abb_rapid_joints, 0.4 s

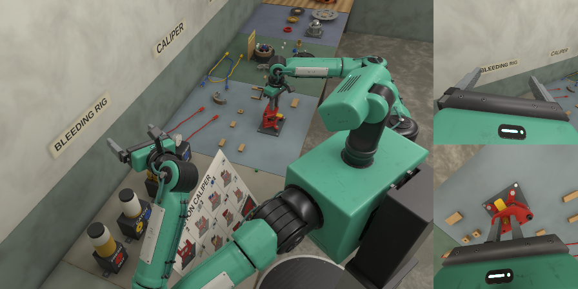R joints 86 48 -86 95 -92 91 -142, 621 -274 119, 0 0 -100, -15 99 0, 22. L joints 9 74 45 142 57 -77 -150, 444 438 499, 99 9 -7, 7 -97 -22, 110. Torso joints 632. Base. Camera -224 613 1099, 59 -39 -71, -60 -80 -6
T_ROB_R: MoveAbsJ [86.1,47.9,-86.5,95.3,-92.4,90.7,-141.6], vmax, fine, tool0;
T_ROB_R: g_MoveTo 21.7;
T_ROB_L: MoveAbsJ [8.6,74.1,45.1,141.7,57.4,-76.5,-149.8], vmax, fine, tool0;
T_ROB_L: g_MoveTo 110.0;
Set_torso [632.0];
Set_base [0.0,0.0,0.0];

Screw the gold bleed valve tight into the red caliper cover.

T_ROB_R: MoveAbsJ [86.1,47.9,-86.4,95.4,-92.5,90.7,-138.4], vmax, fine, tool0;
T_ROB_R: g_MoveTo 9.0;
Set_base [0.0,0.1,0.0];
